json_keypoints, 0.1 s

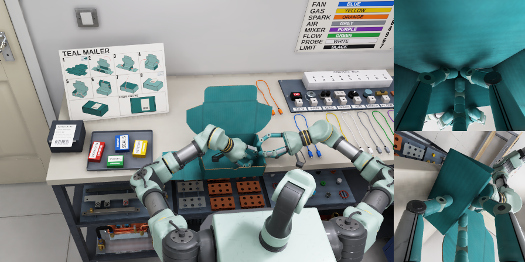R 511 -133 884, 1 91 -41, -1 41 91, 36, tips 0 -22 146, 19 20 148, -19 20 147. L 514 -93 839, 10 -71 -70, 89 37 -25, 9, tips 0 11 146, 8 -7 146, -15 -8 147. Base. Camera -382 265 1977, 68 -10 -73, -10 -99 4
{"right": {"points": [510.0, -242.3, 933.9, 511.2, -144.5, 859.1, 510.5, -121.5, 909.8], "thumb": [0.0, -21.8, 146.0], "index": [19.5, 20.1, 147.6], "middle": [-19.5, 19.9, 147.4]}, "left": {"points": [501.5, -8.5, 923.1, 526.9, -87.9, 835.5, 500.8, -98.8, 842.8], "thumb": [0.0, 10.7, 146.3], "index": [8.4, -6.6, 145.6], "middle": [-14.8, -7.5, 147.0]}, "base": [0.0, 0.0, 0.000]}

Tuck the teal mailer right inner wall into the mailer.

{"right": {"points": [509.8, -232.7, 920.5, 509.1, -131.1, 853.8, 508.8, -115.1, 889.7], "thumb": [0.0, -10.8, 142.0], "index": [6.5, 4.1, 139.6], "middle": [-6.5, 3.9, 139.4]}, "left": {"points": [500.0, -20.8, 914.0, 533.8, -94.6, 822.0, 488.5, -113.5, 834.5], "thumb": [0.0, 11.1, 146.4], "index": [10.4, -6.0, 146.4], "middle": [-38.8, -24.5, 154.0]}, "base": [0.0, -0.2, -0.001]}
